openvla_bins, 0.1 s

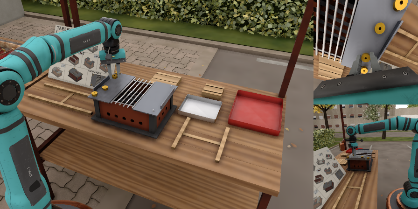R -196 -135 1262, 1 81 58, -98 13 -17, 25. Base. Camera 796, 0 -81 -59

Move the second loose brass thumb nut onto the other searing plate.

128 129 129 128 128 128 0 128 128 128
